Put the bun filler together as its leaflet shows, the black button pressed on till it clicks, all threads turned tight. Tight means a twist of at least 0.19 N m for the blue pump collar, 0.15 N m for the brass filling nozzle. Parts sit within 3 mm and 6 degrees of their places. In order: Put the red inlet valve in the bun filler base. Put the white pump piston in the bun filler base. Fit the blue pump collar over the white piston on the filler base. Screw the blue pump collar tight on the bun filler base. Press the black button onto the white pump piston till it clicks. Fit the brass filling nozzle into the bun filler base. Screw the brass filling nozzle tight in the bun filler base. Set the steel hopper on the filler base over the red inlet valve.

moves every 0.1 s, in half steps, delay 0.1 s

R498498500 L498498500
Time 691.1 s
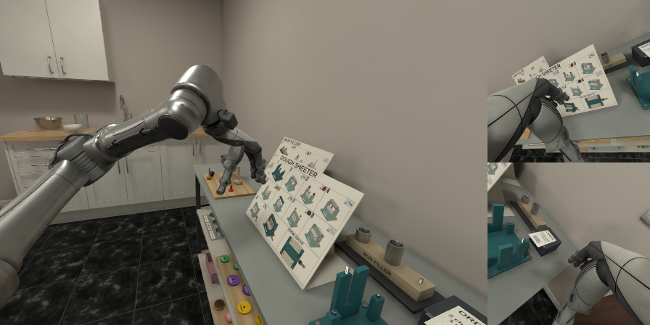C517 R591562263500600500574500567104t509490633i525612635m507613635r489613631e581551169 L501545369500600500426500433104t509510633i525388635m506387635r489387631e405535374

R498496500 L498496500
R498488500e501492504 L498488498e504492501
R496478499e502480502 L498478498e504480501
R497468497e502470502 L497468497e502470500
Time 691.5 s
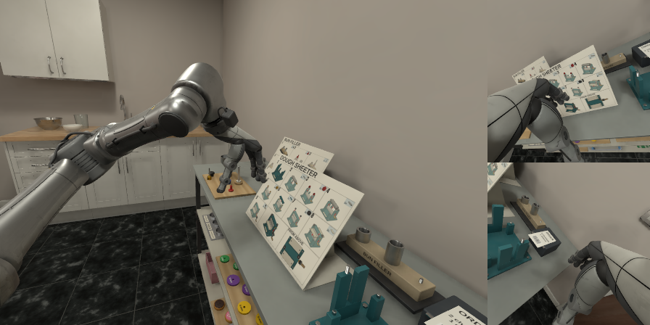C517 R591561264500600500574500567104t509490633i525612635m507613635r489613631e582550170 L501544369500600500426500433104t509510633i525388635m507387635r489387631e405534374

R498460498e501464504 L496460499e504464501
R498450500e501458506 L498452500e506460501
R498446500e502456509 L498448500e506456499
R498452500e501460506 L498452498e504458499
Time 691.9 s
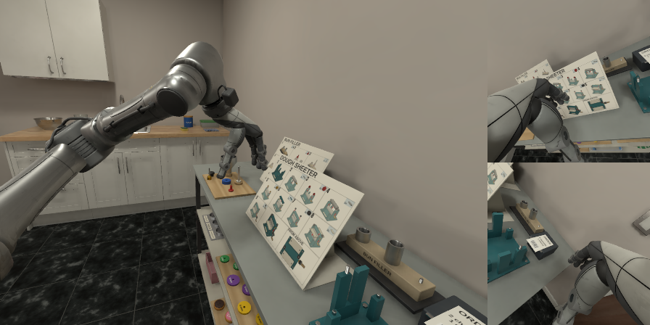C517 R591551263500600500574500567104t509490633i525612635m507613635r489613631e581542170 L501535369500600500426500433104t509510633i525388635m507387635r489387631e405526374

R498460500e501464504 L498460498e504464501
R498462498e502464502 L498462500e503466503
R498458500e502462502 L498458500e503462503
R496452499e501458504 L496452499e504458501
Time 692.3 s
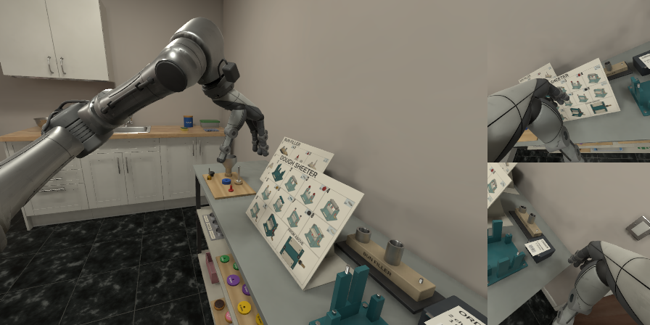C517 R591542263500600500574500567104t509490633i525612635m507613635r489613631e582533170 L501526369500600500426500433104t509510633i525388635m507387635r489387631e405517374

R496456499e501460504 L497454497e504460501
R498460498e502462502 L497460497e504462501
R498458498e502460502 L498458500e504460501
R498454500e501458504 L498456500e504458501
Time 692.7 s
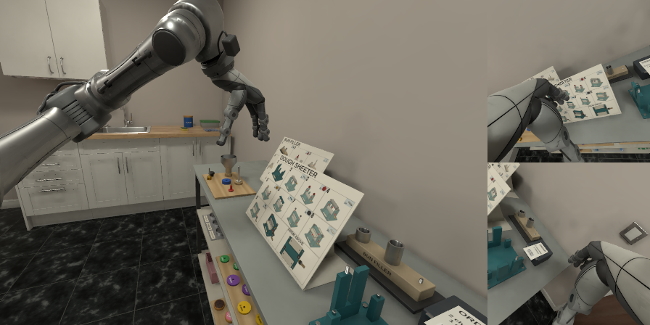C517 R591533263500600500574500567104t509490633i525612635m507613635r489613631e582524170 L501516369500600500426500433104t509510633i525388635m507387635r489387631e405508374

R498454500e501458504 L498454500e504458501
R496456499e501460504 L498454500e504460501
R497458497e502462502 L498458500e504462501
R498458498e502462502 L497460497e504462501
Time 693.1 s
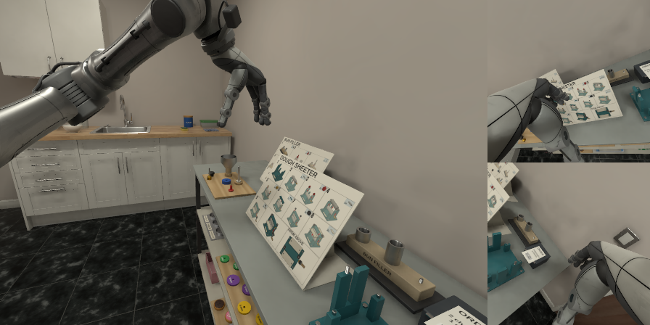C517 R591524264500600500574500567104t509490633i525612635m507613635r489613631e582515170 L501507369500600500426500433104t509510633i525388635m507387635r489387631e405499374

R498460500e501462504 L497460497e502462500
R498460500e501464504 L498460500e504462501
R498458500e501464504 L498460500e504464501
R498462500e501466504 L498462498e504466501
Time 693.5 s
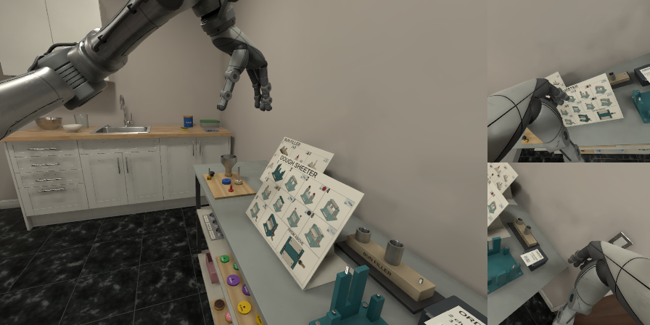C517 R591515263500600500574500567104t509490633i525612635m507613635r489613631e581506170 L501498369500600500426500433104t509510633i525388635m507387635r489387631e405490374

R497464497e501468504 L497464497e504468501
R497464497e501468504 L496464499e504468501
R498464500e501468504 L498464500e504468501
R498470500e502470502 L498468500e503470503
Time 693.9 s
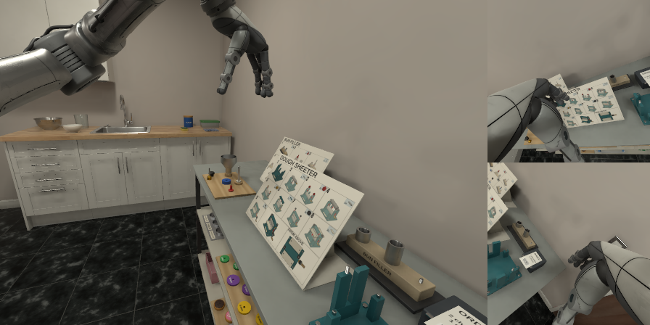C517 R591508263500600500574500567104t509490633i525612635m507613635r489613631e581498170 L501491369500600500426500433104t509510633i525388635m507387635r489387631e405482374

R498478500e502474500 L498478500e501474504
R496488499
L497498497
hold
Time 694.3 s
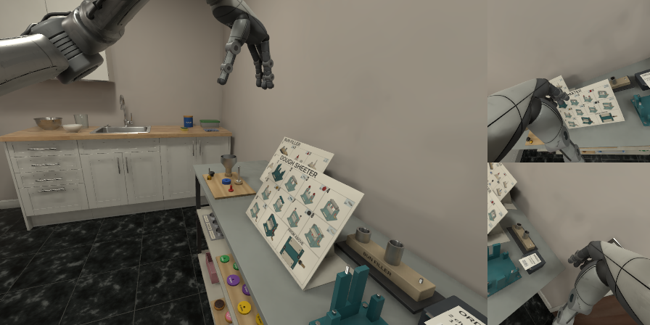C517 R591504263500600500574500567104t509490633i525612635m507613635r489613631e582493169 L501488369500600500426500433104t509510633i525388635m507387635r489387631e405477374

hold
hold
hold
B503503503
B510510509
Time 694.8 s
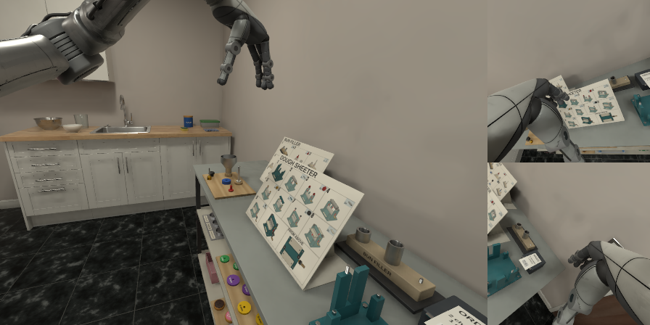C517 R591504264500600500574500567104t509490633i525612635m507613635r489613631e582493169 L501487369500600500426500433104t509510633i525388635m507387635r489387631e405477374

B518518517
B526526525
B532533532
B538539537
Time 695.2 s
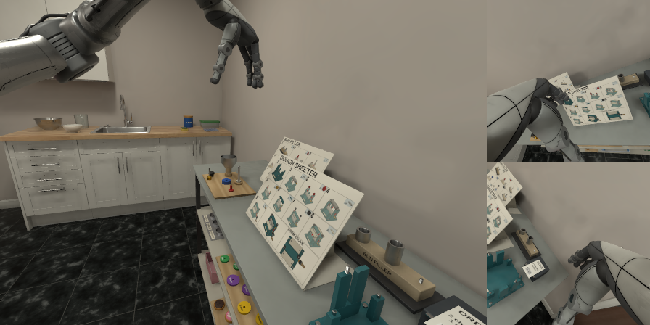C517 R589504280500600500571500571104t509490633i525612635m507613635r489613631e585493187 L495487381500600500429500429104t509510633i525388635m507387635r489387631e398477382

B542543541
B545546544
B545548545
B545548545
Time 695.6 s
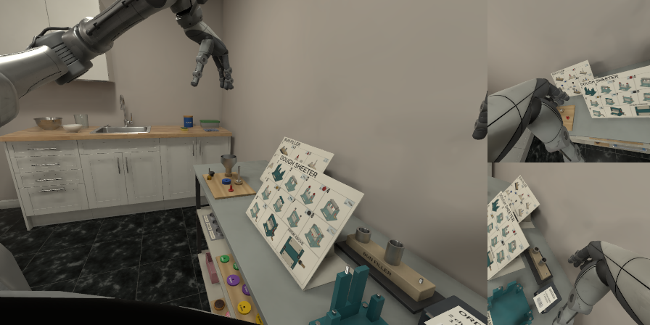C517 R581504324500600500562500579104t509490633i525612635m507613635r489613631e588493230 L475487413500600500438500421104t509510633i525388635m507387635r489387631e379477402

B543546544
B541542541
B536537536
B531531530
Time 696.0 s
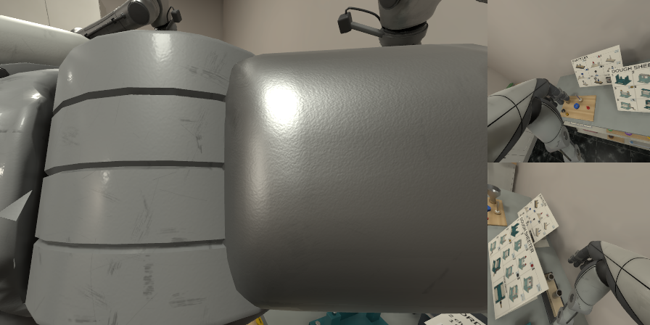C517 R566504371500600499551501586104t509490633i525612635m507613635r489613631e586493277 L450488445500600500449500414104t509510633i525388635m507387635r489387631e356477421

B524524523
B516516516
B508508508
B504503504
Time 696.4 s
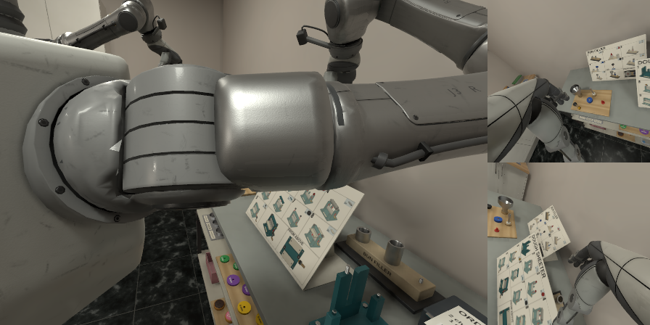C517 R555504395500600499544501590104t509490633i525612635m507613635r489613631e582493303 L433488461500600499456500410104t509510633i525388635m506387635r489387631e342477430

B508503506
B516506512
B525510518
B532514523
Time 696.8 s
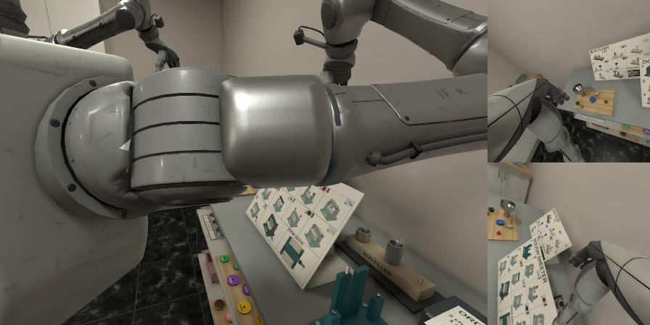C517 R554503400500600501542500591104t509490633i525612635m507613635r489613631e582493312 L431486462500600501458501409104t509510633i525388635m507387635r489387631e340477432

B538517528
B543519532
B547521535
B550522537
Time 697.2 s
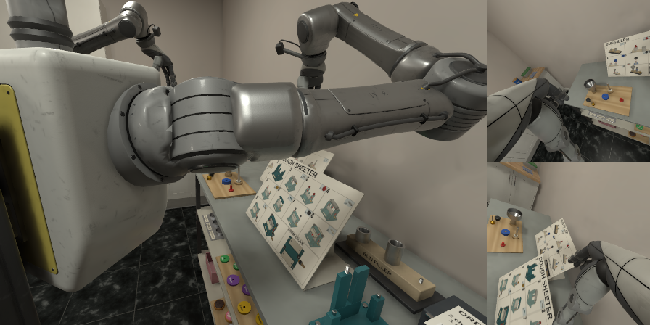C517 R546504430500600500535500594104t509490633i525612635m507613635r489613631e581493342 L418488483500600500465500406104t509510633i525388635m507387635r489387631e330477442

B551523539
B551524539
B551524538
B550522537
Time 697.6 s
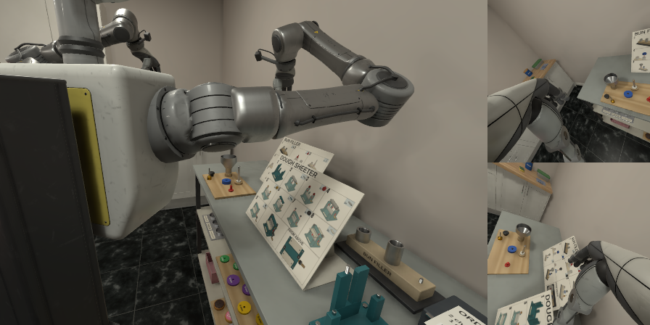C517 R531504467500600500524500597104t509490633i525612635m507613635r489613631e575493383 L398487504500600500476500403104t509510633i525388635m507387635r489387631e314477455

B546520535
B541518531
B536516527
B529513522
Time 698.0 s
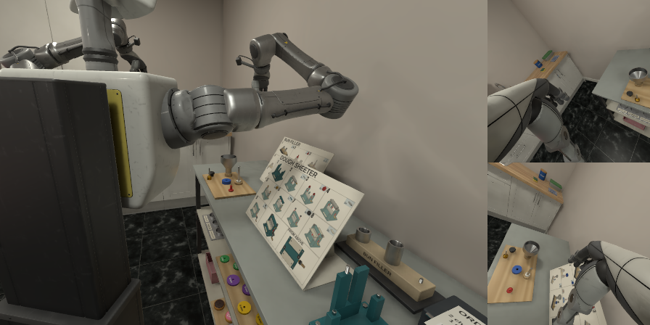C517 R513504499500600500514500599104t509490633i525612635m507613635r489613631e566493420 L376488523500600500486500401104t509510633i525388635m507387635r489387631e299477464

B522510517
L501496494 B515506511
B507503505
hold
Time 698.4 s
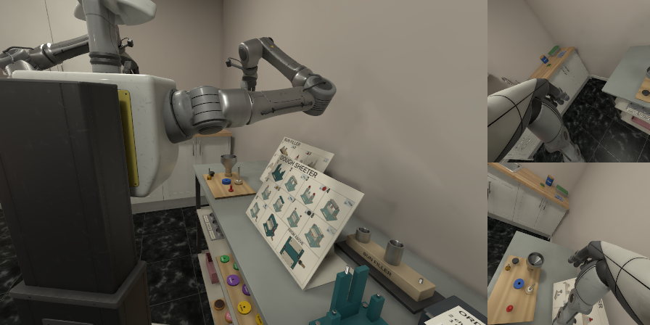C517 R502504515500600500508500600104t509490633i525612635m507613635r489613631e560493439 L364488531500600500492500400104t509510633i525388635m506387635r489387631e291477468

hold
hold
hold
hold
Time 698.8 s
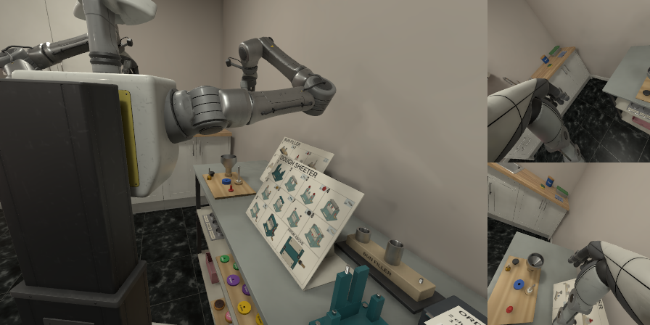C517 R502504514500600500508500600104t509490633i525612635m507613635r489613631e560493439 L365487530500600500492500400104t509510633i525388635m507387635r489387631e291477468

hold
hold
hold
R499498496
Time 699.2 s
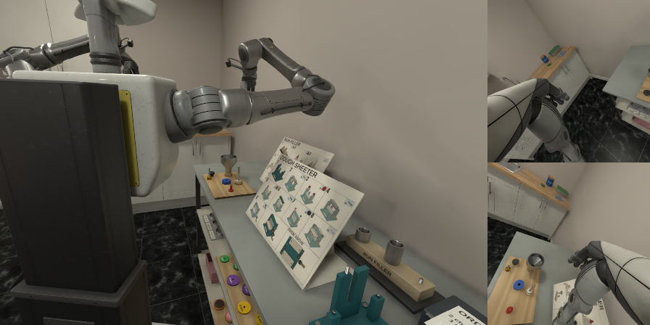C517 R502504515500600500508500600104t509490633i525612635m507613635r489613631e560493440 L365487531500600500492500400104t509510633i525388635m507387635r489387631e291477469

R498500500500502502500
R496502501496506507500
R494504501495512511500
R491504502492518517500e496498507
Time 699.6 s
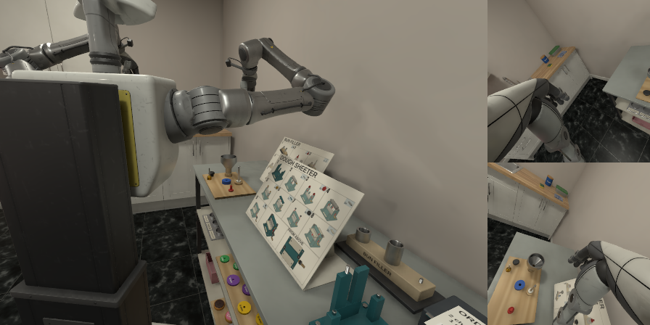C517 R502504515498600499510502599104t509490633i525612635m507613635r489613631e560493440 L365487531500600500492500400104t509510633i525388635m507387635r489387631e291477469

R489504502491524522500e494494509
R487504503488532526500e493498513
R484508507485538529500e489502520
R483510511482542533500e489502520
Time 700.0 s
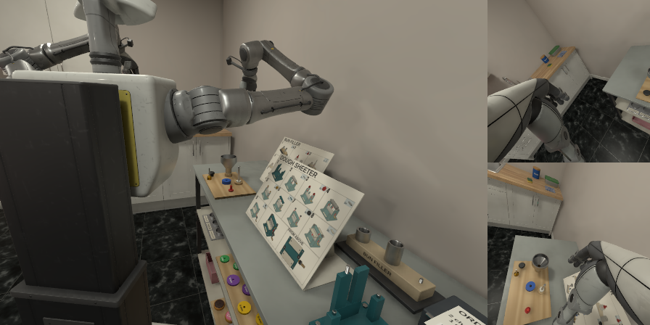C517 R499506515481598493527512596104t509490633i525612635m507613635r489613631e559492441 L365487531500600500492500400104t509510633i525388635m507387635r489387631e291477469

R483508512480548534500e490498518
R485508513477554536500e490500518
R486508515475562537500e487500522
R488508518473566537500e487500522
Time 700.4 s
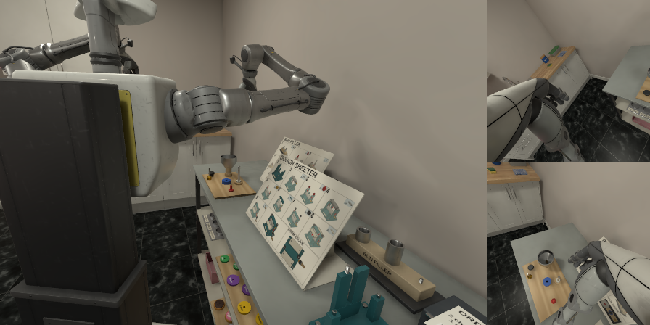C517 R494508519454588491552535578104t509490633i525612635m507613635r489613631e557492445 L365487531500600500492500400104t509510633i525388635m507387635r489387631e291477469

R489508520469572536500e484498525
R493510523465576535500e484494523
R497512524462580530500e482494527
R501512523461584528500e482496527
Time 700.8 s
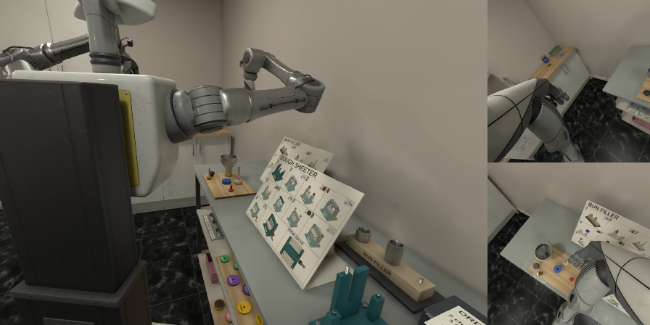C517 R491509524430571504568566532104t509490633i525612635m507613635r489613631e554491448 L365487531500600500492500400104t509510633i525388635m507387635r489387631e291477469

R503514521460586524500e482496525
R508514520456588521500e480492526
R511514517455588516500e480496526
R513512513454588514500e480496526
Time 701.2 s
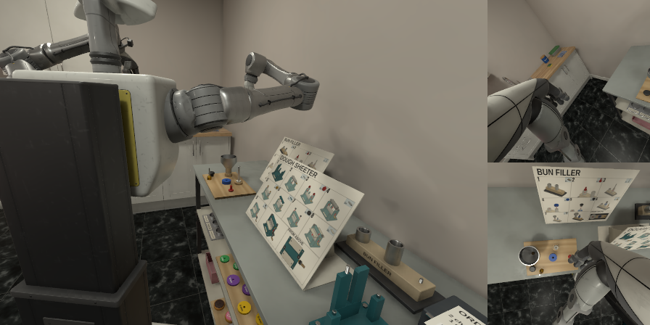C517 R492512530428563530554577467104t509490633i525612635m507613635r489613631e551490453 L365487531500600500492500400104t509510633i525388635m507387635r489387631e291477469

R514512511453588510500e481496522
R515512507452586505500e478492524
R516510502452582503500e478492526
R515504499454580502500e481492520
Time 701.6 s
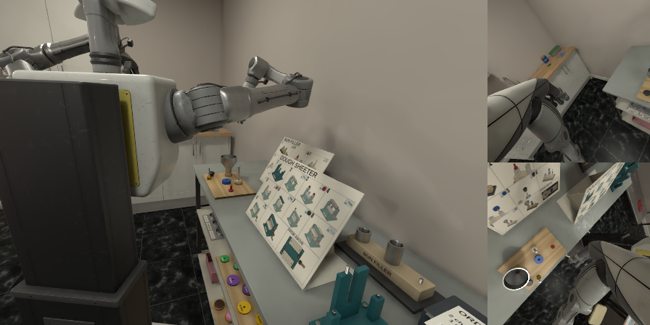C517 R496516534449572547510559420104t509490633i525612635m507613635r489613631e547488457 L365487531500600500492500400104t509510633i525388635m507387635r489387631e291477469

R513504497455576498500e481496518
R512500494455572498500e478492524
R510498492456568496500
R508494492460562495500
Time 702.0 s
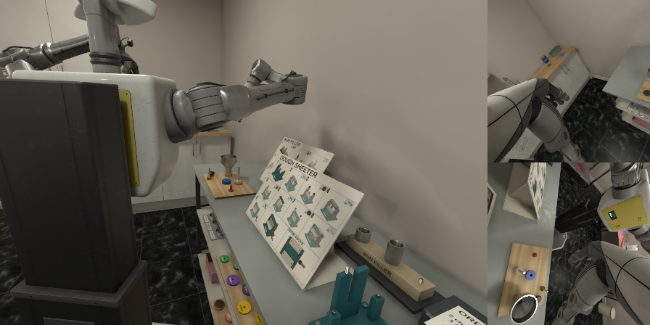C517 R500518534476588541460529413104t509490633i525612635m507613635r489613631e544487460 L365487531500600500492500400104t509510633i525388635m507387635r489387631e291477469

R506492491464556494500
R504492491466550494500
R504490493470544495500e484492515
R501490494474538496500e485490513
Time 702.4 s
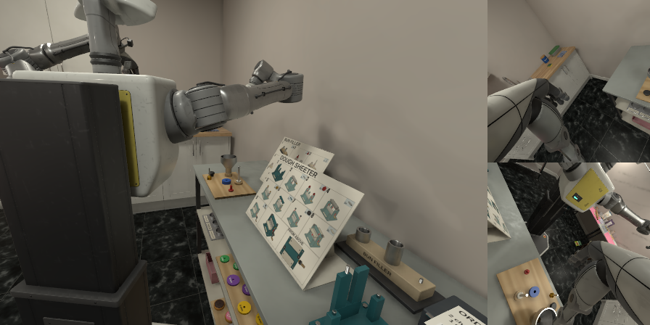C517 R503517532493598520427509433104t509490633i525612635m507613635r489613631e541486463 L365487531500600500492500400104t509510633i525388635m507387635r489387631e291477469

R501490494478532497500
R499492494482526496500
R499492496486520497500
R499496496492512498500
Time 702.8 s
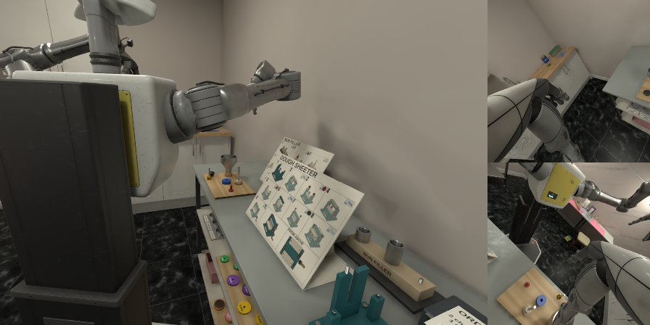C517 R503515530499600504412501452104t509490633i525612635m507613635r489613631e540484464 L365487531500600500492500400104t509510633i525388635m507387635r489387631e291477469

R501498496496506499500
R501498496
hold
hold
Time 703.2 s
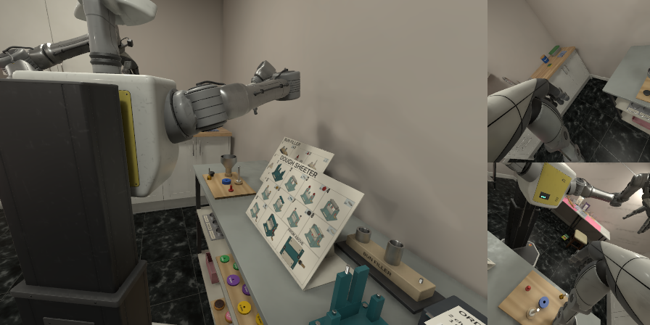C517 R504515530500600500410500457104t509490633i525612635m507613635r489613631e539484464 L365487531500600500492500400104t509510633i525388635m507387635r489387631e291477469

hold
hold
R499498496
R497496493
hold
R499498496
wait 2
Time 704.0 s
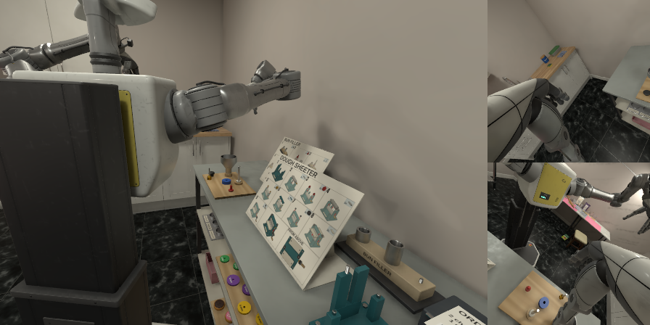C517 R503514530500600500410500457104t509490633i525612635m507613635r489613631e540484464 L365487531500600500492500400104t509510633i525388635m507387635r489387631e291477469

Rr500499500
Rr499481501
Rr499449488
Ri501500500r500434456
Rr501452446
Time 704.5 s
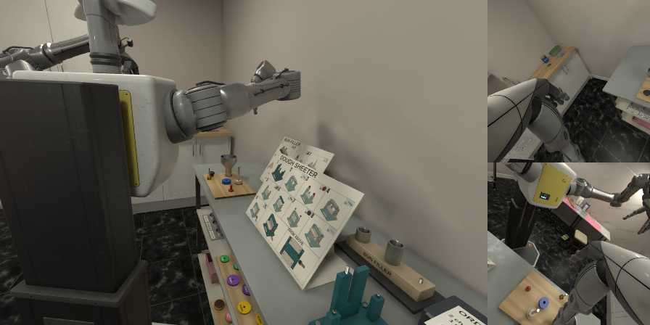C517 R503514530500600500410500457104t509490633i525612635m507613635r488576627e540484464 L365487531500600500492500400104t509510633i525388635m507387635r489387631e291477469

Rr502481458
hold
Rr501499493
Rt500503501i500498501m500499500r500501495
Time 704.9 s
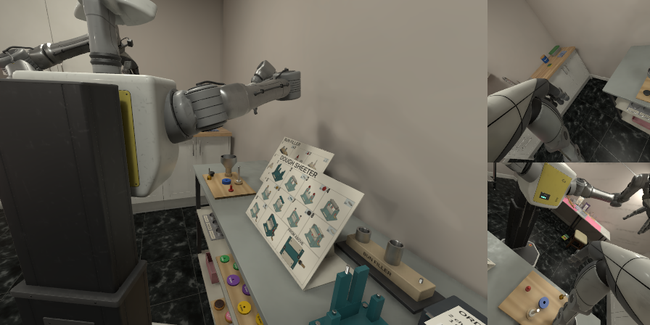C517 R503514530500600500410500457104t509490633i526612635m507613635r489542576e540484464 L365487531500600500492500400104t509510633i525388635m507387635r489387631e291477469

R498492498t501507501i500495501m500495500
R498488498500498500500t502510501i500491501m500492500
R497490495500496500500t502511500i500492499m500490500
R496496491500494500500t502509499i500497498m500489500
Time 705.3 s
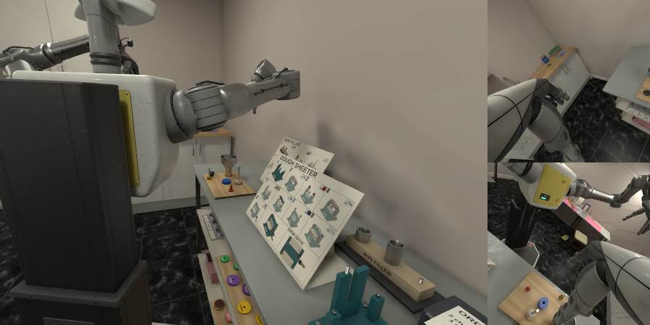C517 R503513530500600500410500456089t510499634i525602638m506607635r489543572e539483464 L365487531500600500492500400104t509510633i525388635m507387635r489387631e291477469

R491518486500490500500t501509500m500489500
R488544483500484500500t501509500i500497499m500489500
R486572480500476500500t502510500i500493500m500489500
R483590478500470500500t502510500i500490500m500489500
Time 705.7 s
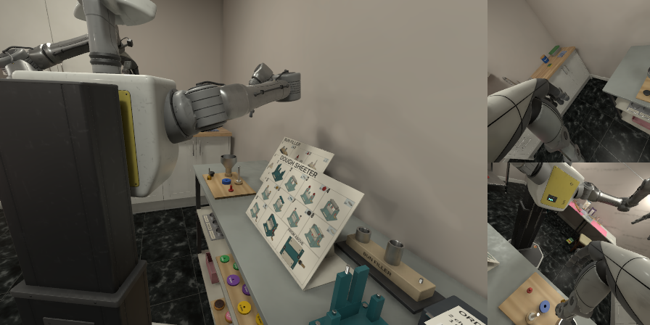C517 R501519527500600500415500448069t512510634i525599635m506593635r489543572e540485464 L365487531500600500492500400104t509510633i525388635m507387635r489387631e291477469

R479600475500468500500t502510500i500489500m500489500
R480602473500466500500t501509500i500489500m500489500
R480600473500466500500t501509500i500489500m500495500
R480602473500466500500t500502500i500489500m500495500
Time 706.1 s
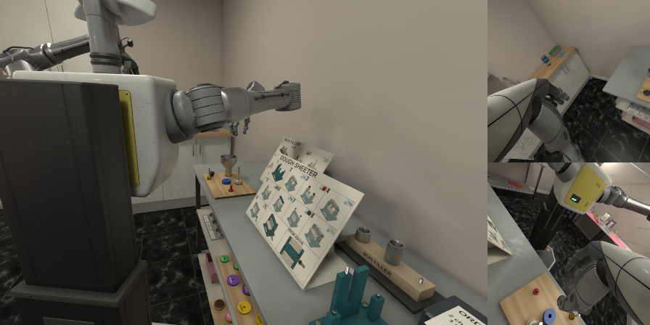C517 R497541522500600500430500429044t514522634i525585636m506579635r489543572e541494465 L365487531500600500492500400104t509510633i525388635m507387635r489387631e291477469

R480602473500466500500t500502500i500495500m500497500
R480600473500466502500t500502500i500495500e486540515
R479600475500466502500t500508499i500497499m500496499r500500499
R481600475500468500500t500499500i500499500m500499500
